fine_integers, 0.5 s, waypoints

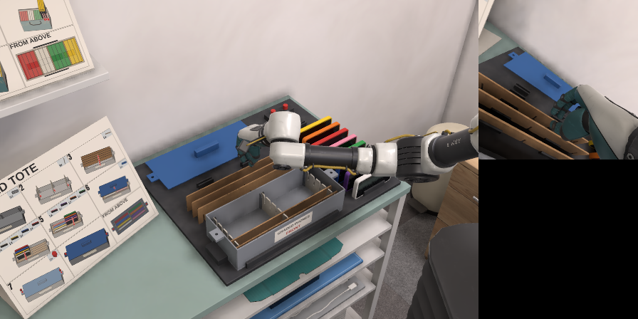R 461 -574 113, 5 -8 -100, 54 -83 10, 9, tips 14 35 124, 24 59 125, 6 59 125, -10 40 66, -21 39 59. Base. Camera 508 535 1106, -1 -75 -67, -100 3 -1
46066,-57430,11314,29198,8656,427,861,1445,3511,12442,2409,5873,12540,607,5871,12505,-998,3995,6585,-2111,3944,5940,0,0,0

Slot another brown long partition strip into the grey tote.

47251,-59103,8849,29102,8763,387,822,1460,3592,12385,2407,5877,12540,607,5863,12504,-1000,3993,6591,-2084,3947,5948,6,8,2
